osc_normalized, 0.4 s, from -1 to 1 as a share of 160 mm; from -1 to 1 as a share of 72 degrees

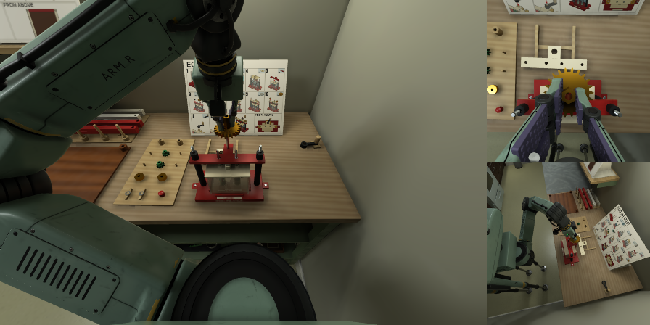R 585 43 243, 34 0 -94, 1 -100 0, 14. Base. Head 0 48. Camera 234 0 475, 67 0 -74, 0 -100 0

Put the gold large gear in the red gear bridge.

[-0.008, 0.007, -0.010, 0.000, 0.000, 0.000, 1.00, 0.000, 0.000, 0.000, 0.000, 0.000]
